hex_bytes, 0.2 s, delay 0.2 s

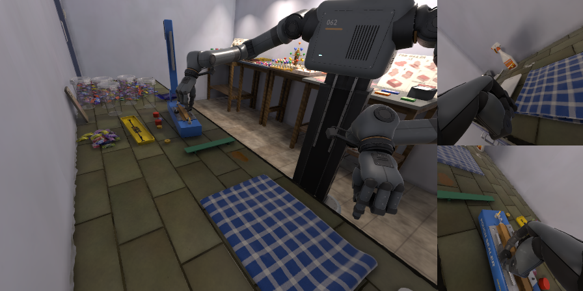R -129 316 892, 2 100 2, -48 3 -88, 7, tips 17 29 123, 25 61 124, 6 45 64, -14 43 56. L 318 323 293, -10 94 -32, 31 34 89, 0, tips 24 -44 81, 24 -47 124, 6 -44 75, -13 -41 67. Base. Camera 395, 2 50 87, 100 -4 0

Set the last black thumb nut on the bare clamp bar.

80080180F800800800E047F17AD80C80185080F800800800800800800800800800800800800FFF800800800800800800800800800800800800800800800
